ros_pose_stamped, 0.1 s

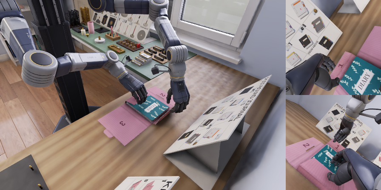R 471 135 790, 22 12 -97, 95 18 24, 30, tips 15 25 124, 21 70 125, 4 70 125, -12 70 122, -28 73 109. L 625 188 815, -26 10 -96, -90 33 28, 31, tips 15 -24 124, 21 -70 125, 4 -70 125, -12 -70 121, -28 -72 110. Base. Camera 899 -300 1324, -52 56 -64, 70 71 5
right_pose: {position: {x: 0.4710, y: 0.1354, z: 0.7901}, orientation: {x: 0.629, y: 0.767, z: 0.117, w: 0.047}}
right_gripper: {position: 0.0298}
right_thumb: {thumb_x: 0.0152, thumb_y: 0.0250, thumb_z: 0.1241}
right_index: {index_x: 0.0210, index_y: 0.0702, index_z: 0.1251}
right_middle: {middle_x: 0.0040, middle_y: 0.0695, middle_z: 0.1251}
right_ring: {ring_x: -0.0122, ring_y: 0.0702, ring_z: 0.1219}
right_little: {little_x: -0.0277, little_y: 0.0727, little_z: 0.1092}
left_pose: {position: {x: 0.6247, y: 0.1885, z: 0.8152}, orientation: {x: 0.565, y: -0.813, z: -0.115, w: 0.080}}
left_gripper: {position: 0.0310}
left_thumb: {thumb_x: 0.0155, thumb_y: -0.0242, thumb_z: 0.1241}
left_index: {index_x: 0.0212, index_y: -0.0702, index_z: 0.1250}
left_middle: {middle_x: 0.0044, middle_y: -0.0702, middle_z: 0.1252}
left_ring: {ring_x: -0.0123, ring_y: -0.0700, ring_z: 0.1214}
left_little: {little_x: -0.0279, little_y: -0.0722, little_z: 0.1096}
base: {forward: 0.0000, left: 0.0000, turn_left: 0.000}

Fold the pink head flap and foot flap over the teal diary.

right_pose: {position: {x: 0.4706, y: 0.1354, z: 0.7884}, orientation: {x: 0.629, y: 0.767, z: 0.117, w: 0.047}}
right_gripper: {position: 0.0343}
right_thumb: {thumb_x: 0.0148, thumb_y: 0.0201, thumb_z: 0.1249}
right_middle: {middle_x: 0.0039, middle_y: 0.0695, middle_z: 0.1251}
right_ring: {ring_x: -0.0122, ring_y: 0.0701, ring_z: 0.1219}
right_little: {little_x: -0.0276, little_y: 0.0725, little_z: 0.1092}
left_pose: {position: {x: 0.6098, y: 0.1881, z: 0.8193}, orientation: {x: 0.565, y: -0.813, z: -0.116, w: 0.082}}
left_gripper: {position: 0.0309}
left_thumb: {thumb_x: 0.0155, thumb_y: -0.0249, thumb_z: 0.1247}
left_index: {index_x: 0.0212, index_y: -0.0698, index_z: 0.1249}
left_little: {little_x: -0.0278, little_y: -0.0724, little_z: 0.1096}
base: {forward: 0.0001, left: 0.0000, turn_left: 0.000}
